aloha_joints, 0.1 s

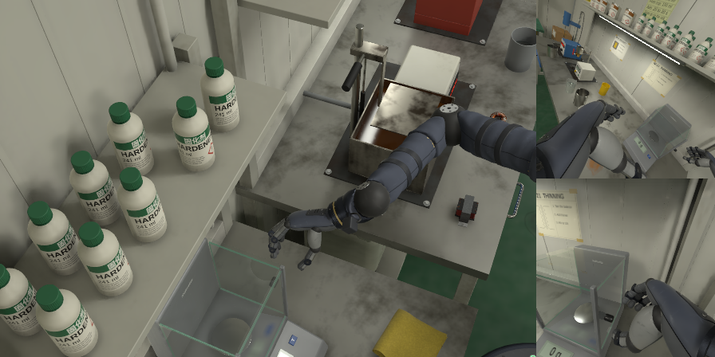R joints 35 64 -34 109 -153 61 -86, 622 -375 1051, 52 28 -81, 69 -69 21, 46, tips 15 16 124, 21 77 125, 4 78 125, -12 79 122, -27 80 109. L joints 52 44 -34 142 -138 80 -61, 470 67 1220, 31 -85 -43, -93 -36 4, 96, tips 15 12 123, 21 -106 124, 4 -106 125, -13 -107 122, -28 -104 102. Torso joints 743. Camera 841 309 2306, -16 -57 -80, -94 34 -6
[0.915, 0.763, -0.595, 2.479, -2.406, 1.389, -1.071, 1.00, 0.015, 0.012, 0.123, 0.021, -0.106, 0.124, 0.004, -0.106, 0.125, -0.013, -0.107, 0.122, -0.028, -0.104, 0.102, 0.617, 1.115, -0.590, 1.907, -2.671, 1.057, -1.503, 0.48, 0.015, 0.016, 0.124, 0.021, 0.077, 0.125, 0.004, 0.078, 0.125, -0.012, 0.079, 0.122, -0.027, 0.080, 0.109, 0.743]

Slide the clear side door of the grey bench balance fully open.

[0.915, 0.763, -0.596, 2.479, -2.406, 1.389, -1.071, 1.00, 0.015, 0.012, 0.123, 0.021, -0.106, 0.124, 0.004, -0.106, 0.125, -0.013, -0.107, 0.122, -0.028, -0.104, 0.102, 0.618, 1.106, -0.594, 1.897, -2.677, 1.052, -1.505, 0.47, 0.015, 0.019, 0.124, 0.021, 0.075, 0.125, 0.004, 0.075, 0.125, -0.012, 0.076, 0.122, -0.027, 0.077, 0.109, 0.743]
